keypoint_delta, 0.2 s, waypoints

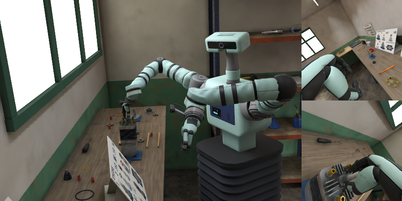R -177 642 1882, 1 100 0, -44 1 90, 14, tips 13 28 103, 20 55 105, 5 55 104. L 69 474 1020, -31 91 -28, 0 30 95, 13, tips 14 -21 91, 14 -57 91, 6 -36 62. Base. Camera 886, -2 28 96, 100 7 0

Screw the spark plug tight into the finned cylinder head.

R500500499483499512514499492t503521491i498486496m500491497 L500500500501501505500498496t500500500i500500500m500500500 B500500500
